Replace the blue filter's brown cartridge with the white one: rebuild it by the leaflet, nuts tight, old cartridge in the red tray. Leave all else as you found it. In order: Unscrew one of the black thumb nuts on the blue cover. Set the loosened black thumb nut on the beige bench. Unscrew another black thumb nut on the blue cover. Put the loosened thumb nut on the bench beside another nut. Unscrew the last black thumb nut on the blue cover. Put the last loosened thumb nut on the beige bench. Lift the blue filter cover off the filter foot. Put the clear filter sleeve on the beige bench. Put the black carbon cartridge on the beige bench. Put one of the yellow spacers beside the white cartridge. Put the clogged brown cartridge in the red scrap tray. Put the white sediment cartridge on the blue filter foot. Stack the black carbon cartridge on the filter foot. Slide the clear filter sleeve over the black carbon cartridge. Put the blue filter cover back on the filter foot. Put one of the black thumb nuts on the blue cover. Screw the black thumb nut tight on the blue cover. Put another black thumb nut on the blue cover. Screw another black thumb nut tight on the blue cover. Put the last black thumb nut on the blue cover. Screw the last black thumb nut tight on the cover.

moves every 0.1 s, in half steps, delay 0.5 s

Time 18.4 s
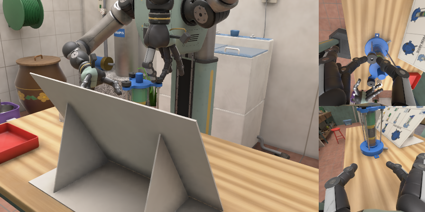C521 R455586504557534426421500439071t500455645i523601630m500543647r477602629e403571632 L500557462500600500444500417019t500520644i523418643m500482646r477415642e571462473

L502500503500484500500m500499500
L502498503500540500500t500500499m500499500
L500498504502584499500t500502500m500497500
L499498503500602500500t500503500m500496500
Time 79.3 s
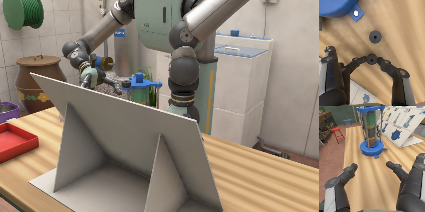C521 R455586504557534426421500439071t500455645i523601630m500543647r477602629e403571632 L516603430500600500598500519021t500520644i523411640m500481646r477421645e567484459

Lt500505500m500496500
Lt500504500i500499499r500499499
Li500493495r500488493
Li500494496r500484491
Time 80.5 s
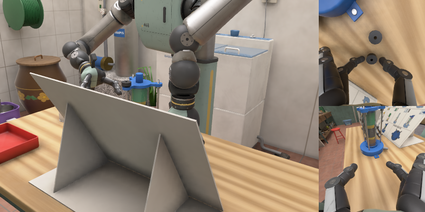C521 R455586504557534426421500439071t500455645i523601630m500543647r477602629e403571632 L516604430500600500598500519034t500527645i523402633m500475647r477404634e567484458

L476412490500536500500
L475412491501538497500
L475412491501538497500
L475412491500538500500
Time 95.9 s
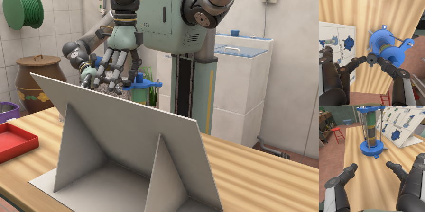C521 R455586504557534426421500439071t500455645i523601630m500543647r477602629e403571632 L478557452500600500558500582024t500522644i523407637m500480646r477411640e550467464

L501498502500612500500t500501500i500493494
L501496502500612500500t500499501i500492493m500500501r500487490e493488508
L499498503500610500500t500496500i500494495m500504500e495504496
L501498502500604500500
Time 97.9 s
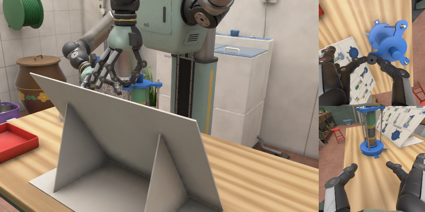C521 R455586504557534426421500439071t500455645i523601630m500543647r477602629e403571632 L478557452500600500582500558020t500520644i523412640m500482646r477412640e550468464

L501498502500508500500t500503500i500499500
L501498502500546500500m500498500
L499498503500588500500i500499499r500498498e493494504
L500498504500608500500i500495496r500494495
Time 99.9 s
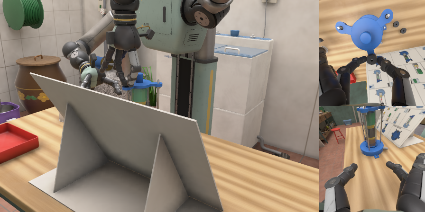C521 R455586504557534426421500439071t500455645i523601630m500543647r477602629e403571632 L478557452500600500567500426021t500521645i523399630m500482646r477401633e548462467

L501498502500388500500t500486495i500504503m500522491
L501496502500388500500t500495499i500498499m500508498r500499499
L501498502500396500500t500501500i500495497m500499500r500498498
L501498502500436500500
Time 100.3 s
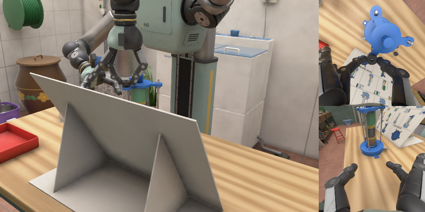C521 R455586504557534426421500439071t500455645i523601630m500543647r477602629e403571632 L478557452500600500600500499020t500520644i523406636m500482646r477408638e549466465

L502498503499486498500r500499500
L502498503500542500500t500501500m500500499r500499500
L499498503500588500500t500503500m500498500
L501498502500608500500t500504500m500497500
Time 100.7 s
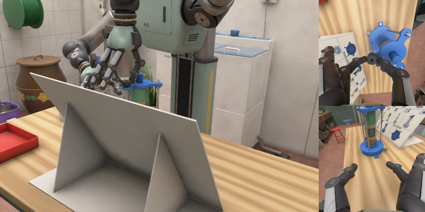C521 R455586504557534426421500439071t500455645i523601630m500543647r477602629e403571632 L478557452499600500568500573021t500520645i523409638m500481646r477410639e550469463

L501498502500610500500t500503499m500497500e495490507
L501498502500610500500i500498499m500498500r500498499
L501498502500612500500t500501500i500495496r500494495
L502498503500610500500i500494495m500499500r500492493
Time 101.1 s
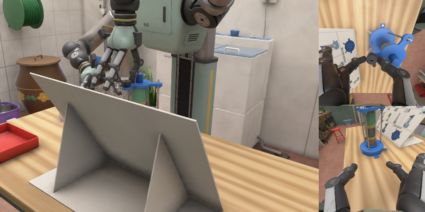C521 R455586504557534426421500439071t500455645i523601630m500543647r477602629e403571632 L478557452500600500571500571025t500522645i523406636m500479646r477408638e550469463

L502498503501610502500i500493494m500501501r500490492
L501498502501612502500t500496500m500504500e493488508
L501498502500604500500e495504496
L501498502500564500500m500505500
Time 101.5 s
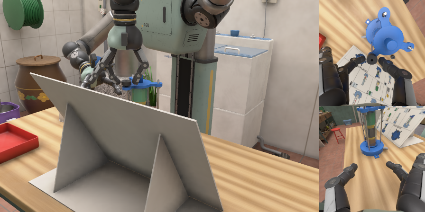C521 R455586504557534426421500439071t500455645i523601630m500543647r477602629e403571632 L478557452500600500600500495031t500525644i523405635m500476646r477408638e549466465

L501500502500514500500t500499500m500504500
L501498502498458501500t500494498i500501501m500511496r500502501
L501498502497412499500t500487496i500505504m500521491r500505504
L501498502500392500500t500482493i500507506m500528487r500506505
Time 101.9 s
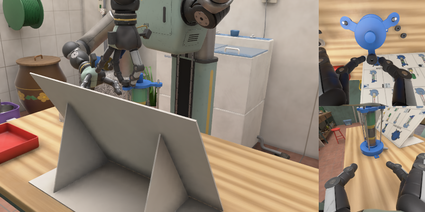C521 R455586504557534426421500439071t500455645i523601630m500543647r477602629e403571632 L478557452500600500564500423028t500524644i523398629m500478647r477398629e549462468

L501498502500390500500t500481493m500529486r500506505
L501498502500388500500t500481492i500506505r500506505
L501496502500390500500t500480492i500506505m500529486r500506505
L501496502500388500500i500507505r500507505
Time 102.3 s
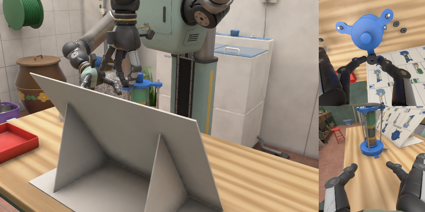C521 R455586504557534426421500439071t500455645i523601630m500543647r477602629e403571632 L478557452499600500567500426023t500522644i523398629m500481646r477399630e549463467

L501498502500388500500t500485494i500503502m500523490r500504503
L501498502500388500500t500495499i500498499m500508498r500499499
L502498503500396500500t500501500i500495497m500500501r500496497
L502498503500434500500m500499500r500496497
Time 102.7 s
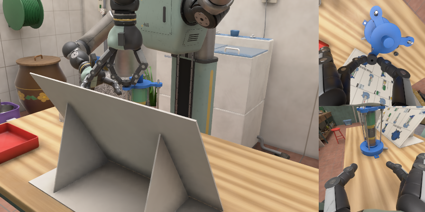C521 R455586504557534426421500439071t500455645i523601630m500543647r477602629e403571632 L478557452500600500600500499021t500521644i523405636m500482646r477405636e549466465

L501498502499484498500t500501499
L501498502500544500500t500501500m500500499
L502498503500588500500t500502500m500499499
L502498503500606500500t500502500
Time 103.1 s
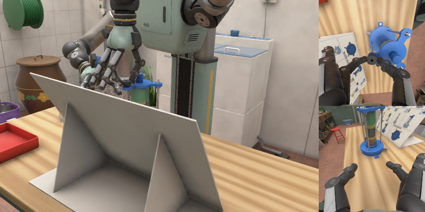C521 R455586504557534426421500439071t500455645i523601630m500543647r477602629e403571632 L477557452499600500568500573022t500521644i523407638m500481646r477409638e550469463

L501498502500610500500t500501500
L501498502500612500500e495490507
L501498502500612500500
L501498502500610500500i500497498m500498500r500497497
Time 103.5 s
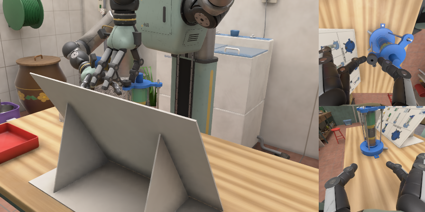C521 R455586504557534426421500439071t500455645i523601630m500543647r477602629e403571632 L477557452500600500571500570025t500523644i523405636m500480646r477406636e550468463

L501498502501610502500t500500501i500492493m500500501r500492493
L501498502501610502500t500497501m500503501e495490507
L501498502500604500500t500496501r500494495e495504496
L501498502500566500500t500495500i500498498m500505500
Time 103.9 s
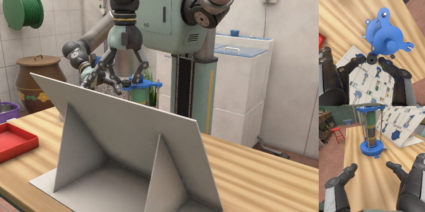C521 R455586504557534426421500439071t500455645i523601630m500543647r477602629e403571632 L478557452500600500600500495028t500524644i523405636m500479646r477406636e549465465

L501500502500516500500t500497499m500504499
L501498502498456501500t500491496i500503503m500515494r500503503
L501498502497412499500t500484493i500506505m500526488r500506505
L501498502500394500500t500482493m500528487
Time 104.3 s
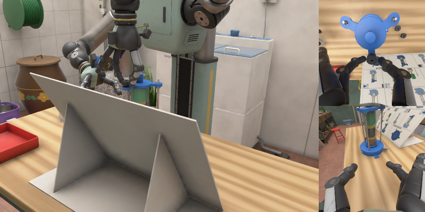C521 R455586504557534426421500439071t500455645i523601630m500543647r477602629e403571632 L478557452500600500564500423026t500524645i523399630m500479647r477399630e549462468

L501498502500388500500t500482493i500506505m500528487r500506505
L501496502500388500500t500481492i500506505m500528486r500506505
L501496502500390500500i500507505r500507505
L502496503500390500500t500482493i500507505m500528487r500507505
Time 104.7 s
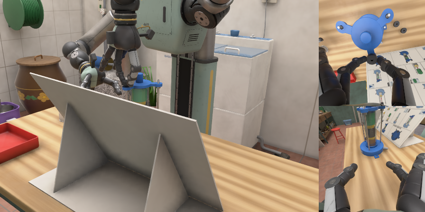C521 R455586504557534426421500439071t500455645i523601630m500543647r477602629e403571632 L478557452499600500567500426021t500521644i523398630m500482646r477399630e549463467

L502496503500390500500t500486495i500503502m500521491r500504503
L502498503500388500500t500495499i500498498m500508498r500498499
L502498503500396500500t500501500i500495497m500500501r500496497
L502498503500436500500m500499500
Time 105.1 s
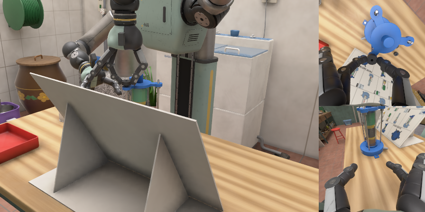C521 R455586504557534426421500439071t500455645i523601630m500543647r477602629e403571632 L478557452500600500600500500019t500520644i523406636m500482646r477406636e549466465

L501498502499476498500t500501499i500498499
Lt500501500m500500499
Lt500503500m500498499r500497498
Lt500503500m500497499r500497498
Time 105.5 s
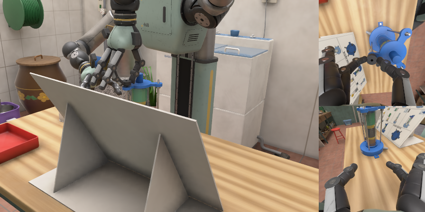C521 R455586504557534426421500439071t500455645i523601630m500543647r477602629e403571632 L478557452499600500568500573021t500521645i523409639m500482646r477409638e550469463

Lr500496497
L500498504501530502500i500496497m500498500r500496497
L500498504501574502500t500501500i500495496m500498501r500496497
L501498502500602500500i500493494
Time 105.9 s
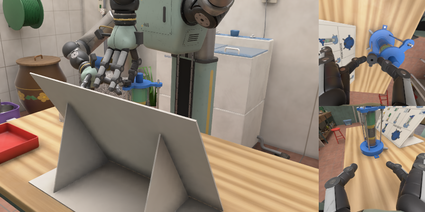C521 R455586504557534426421500439071t500455645i523601630m500543647r477602629e403571632 L478557452500600500553500585024t500522644i523406636m500480646r477410639e550469463

L501498502500610500500r500496497
L501498502500610500500t500501500r500496496
L501498502500612500500i500496496r500496496
L501498502500612500500r500496497e495488507
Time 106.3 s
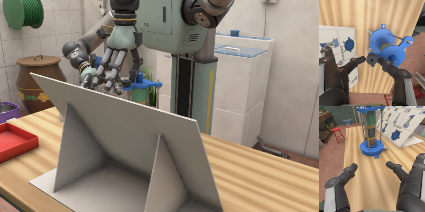C521 R455586504557534426421500439071t500455645i523601630m500543647r477602629e403571632 L478557452499600500566500575030t500525644i523405636m500477646r477407637e550469463

L501498502500612500500i500496496r500493494
L501498502500610500500t500497500m500503500
L501498502500608500500t500496500m500505500e498500501
L501498502501582502500
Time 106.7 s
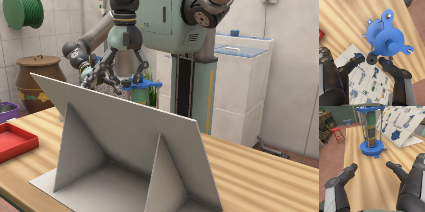C521 R455586504557534426421500439071t500455645i523601630m500543647r477602629e403571632 L478557452500600500600500504031t500525644i523402633m500476646r477404635e549465466

L503498501500536500500t500496500m500505500
L501498502498480501500t500497499i500496496m500506498r500500499
L500498504500428500500t500489497i500499499m500518493r500502502e499516487
L501498502500398500500t500484494i500502502m500526488r500506505
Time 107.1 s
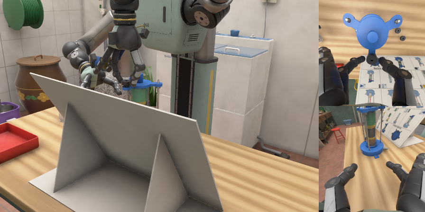C521 R455586504557534426421500439071t500455645i523601630m500543647r477602629e403571632 L478557452500600500570500428030t500525644i523402633m500477646r477399631e548462468

L501498502500390500500t500481492i500505504m500527487r500507505
L501498502500390500500t500481492i500505504m500528487r500507506
L501498502500388500500t500480492i500505504m500529486r500507505
L502496503500388500500i500504503r500507504
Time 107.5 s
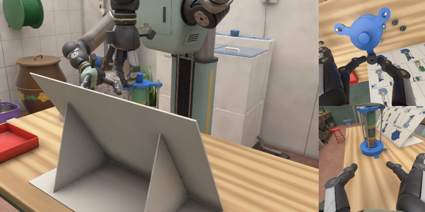C521 R455586504557534426421500439071t500455645i523601630m500543647r477602629e403571632 L478557452499600500562500421024t500522645i523402633m500480646r477399631e549463467

L502496503500388500500t500481493m500528487r500506504
L501498502499388498500t500491497i500501500m500514495r500501500e495496503
L501498502499390498500t500501500i500498499m500501500r500495497
L502496503498418501500m500499500r500495497
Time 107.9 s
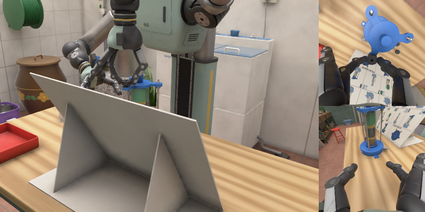C521 R455586504557534426421500439071t500455645i523601630m500543647r477602629e403571632 L478557452500600500600500491021t500520644i523407637m500482646r477407637e550466465

L501498502500462500500t500501500
L501498502500520500500
L501498502500574500500t500501500m500500499
L502498503500602500500t500502500m500498500
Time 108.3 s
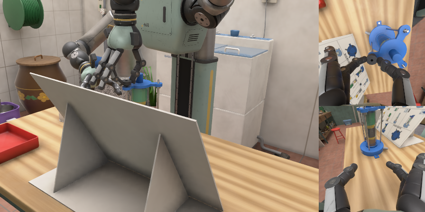C521 R455586504557534426421500439071t500455645i523601630m500543647r477602629e403571632 L478557452500600500574500568021t500521644i523411640m500481646r477413640e550467464

L502498503500610500500m500498500
L501498502500610500500m500499500e493494504
L499498503500612500500t500500499
L501500502500610500500t500501500i500494496m500499500r500496497
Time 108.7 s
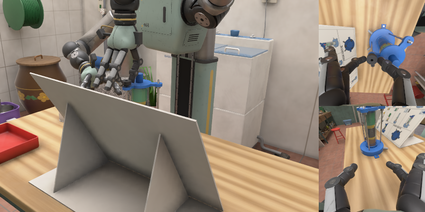C521 R455586504557534426421500439071t500455645i523601630m500543647r477602629e403571632 L478557452500600500566500575025t500523644i523410639m500480646r477408638e550467464

L501498502500612500500i500492494m500499501r500490492
L501496502500610500500t500498501i500488490m500502501r500490492e494490506
L501498502500610500500t500497501m500504501e498506497
L501500502500580500500t500496500m500505500
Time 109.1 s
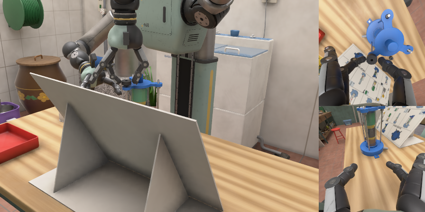C521 R455586504557534426421500439071t500455645i523601630m500543647r477602629e403571632 L478557452500600500600500504028t500524645i523410639m500478646r477408638e549464466

L501500502500536500500t500495500i500497497m500504500
L501496502500480500500t500494498i500498498m500510496r500501500
L502498503500428500500t500487495i500501501m500522491r500503503
L501498502500398500500t500481492i500504503m500530485r500506505
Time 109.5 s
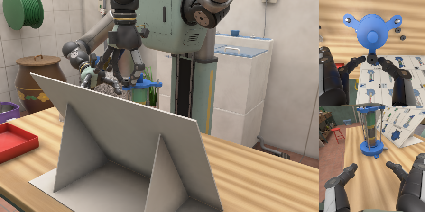C521 R455586504557534426421500439071t500455645i523601630m500543647r477602629e403571632 L478557452500600500570500428028t500524645i523401633m500478647r477399631e549462468

L501498502500388500500t500483493i500506505m500526488r500506505
L501496502498388501500t500483493i500507505m500526488r500506505
L502496503500390500500i500507505r500506505
L502498503500388500500r500507505
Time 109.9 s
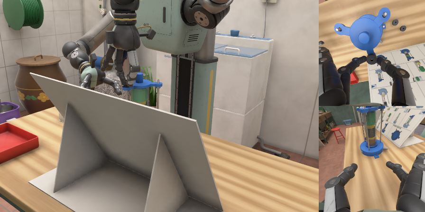C521 R455586504557534426421500439071t500455645i523601630m500543647r477602629e403571632 L478557452500600500561500421022t500521645i523401632m500481647r477399630e549462468

L501496502500388500500t500484494i500505503m500524489
L502496503500390500500t500493498i500501501m500512496r500501500
L502496503500390500500t500501500i500498498m500501500r500495496e495502498
L502496503500418500500m500499500r500495497
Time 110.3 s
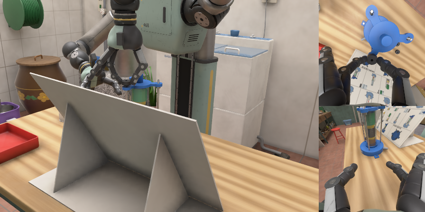C521 R455586504557534426421500439071t500455645i523601630m500543647r477602629e403571632 L478557452499600500600501491020t500520644i523407637m500482646r477405635e550465466

L501498502500462500500t500501500
L501498502500520500500t500501500i500498499r500495496
L501498502500572500500t500502500i500498499m500500499r500495496
L502498503500602500500t500504500m500497500r500496497
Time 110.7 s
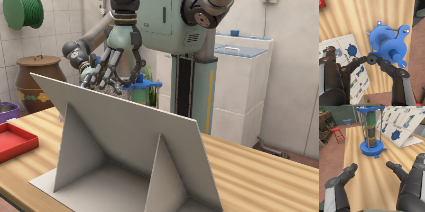C521 R455586504557534426421500439071t500455645i523601630m500543647r477602629e403571632 L478557452499600500574500567021t500520644i523411640m500482646r477413641e550468464

L502498503500610500500t500504500i500496497
L499498503500610500500m500497500e491490505
L499498503498612501500t500501500i500495496r500498499
L501500502500612500500i500492494r500496496
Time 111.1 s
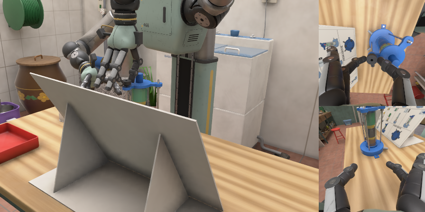C521 R455586504557534426421500439071t500455645i523601630m500543647r477602629e403571632 L478557452499600500566500576024t500522645i523412641m500480647r477409638e550467464

L501498502500612500500i500489491r500493494
L501496502500610500500t500497500m500504500e497502499
L501498502500610500500t500495500
L503500501500582500500m500505500e496502500
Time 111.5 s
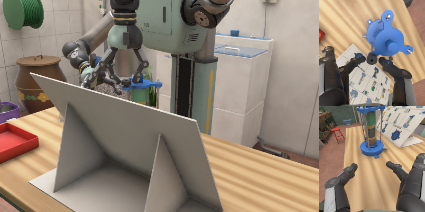C521 R455586504557534426421500439071t500455645i523601630m500543647r477602629e403571632 L477557452500600500600500504031t500526645i523409639m500477646r477405636e549464466

L501498502500538500500t500496500m500505500
L502498503500480500500t500499500m500502500
L501498502500426500500t500492497i500503503m500514495r500501500
L501498502500398500500t500484494i500506505m500525489r500503503
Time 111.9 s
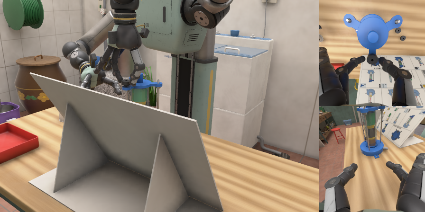C521 R455586504557534426421500439071t500455645i523601630m500543647r477602629e403571632 L477557453500600500570500429030t500525645i523399630m500477646r477400632e549462468

L501498502500390500500t500479491m500530485r500506505
L501498502498388501500t500481492i500506505r500506505
L501498502497388499500t500480492i500506505m500529486r500507505
L501496502500388500500i500507505
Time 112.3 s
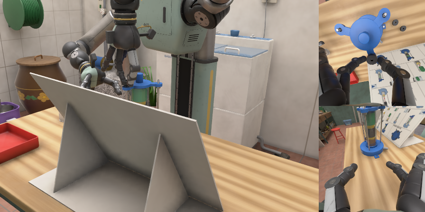C521 R455586504557534426421500439071t500455645i523601630m500543647r477602629e403571632 L478557452500600500562500421025t500523645i523398629m500480647r477399631e549462468

L501498502500390500500t500481493m500528487r500503502
L501498502500390500500t500491497i500501500m500514495r500498499
L501498502500390500500t500501500i500495496m500501500r500495496
L502498503500418500500m500499500
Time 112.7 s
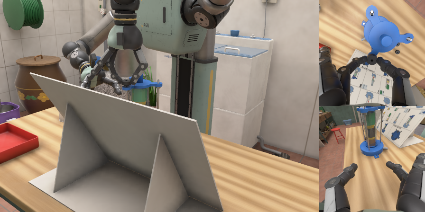C521 R455586504557534426421500439071t500455645i523601630m500543647r477602629e403571632 L478557452499600500600501491020t500520644i523404635m500482646r477405636e550465465

L502498503500462500500i500497498
Lt500501500
Lm500499500
Lt500503500i500499500m500498500r500499500
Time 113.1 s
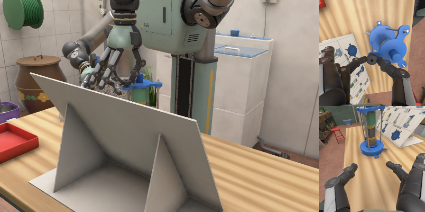C521 R455586504557534426421500439071t500455645i523601630m500543647r477602629e403571632 L477557452500600500574500568020t500520644i523409638m500482646r477411640e550468464

hold
L501498502t500501500
L501498502500518500500t500501500i500497498m500498500r500497498
L501498502500560500500t500501500i500496496m500498500r500494495
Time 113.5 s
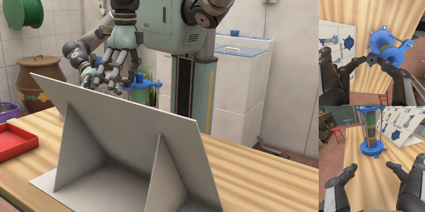C521 R455586504557534426421500439071t500455645i523601630m500543647r477602629e403571632 L478557452500600500553500585025t500522644i523405636m500480646r477408637e550469463

L501498502500596500500t500502500i500495496m500498500r500495496e495492503
L501498502500610500500
L501498502500610500500r500496497
L501498502500610500500i500496496r500496496
L502498503500610500500r500496496
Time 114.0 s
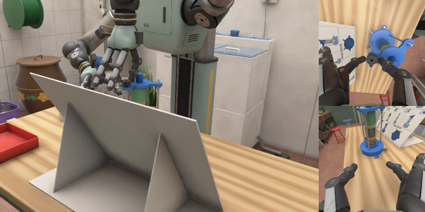C521 R455586504557534426421500439071t500455645i523601630m500543647r477602629e403571632 L478557452500600500557500582028t500524644i523403635m500478646r477406636e550469463

L502498503500612500500e495488507
L501498502500612500500t500498500m500502500
L500498500501610502500t500496500m500505500
L501498502500592500500e498506497
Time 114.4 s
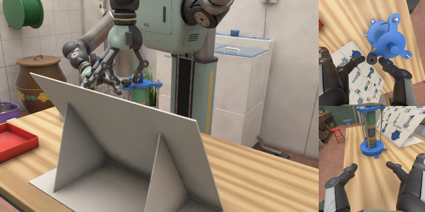C521 R455586504557534426421500439071t500455645i523601630m500543647r477602629e403571632 L478557452500600500598500520032t500526645i523400632m500476646r477401633e549466465

L501498502500550500500t500496500m500505500
L501498502500498500500t500499500m500504500
L501498502498442501500t500497499i500497497m500506498r500497497
L501498502498404501500t500493498i500500499m500513495r500499500
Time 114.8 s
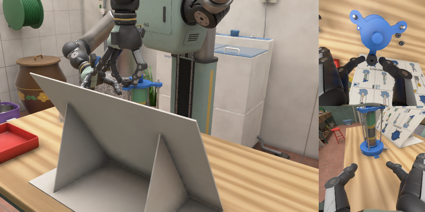C521 R455586504557534426421500439071t500455645i523601630m500543647r477602629e403571632 L478557452500600500581500441032t500526645i523401632m500476646r477401633e549463467

L501498502500392500500t500488496i500503503m500519492r500503502
L501498502500388500500i500505504m500518493r500505504
L501498502500390500500t500488496i500505504m500519493r500506505
L501498502500388500500i500505503m500518493r500507505
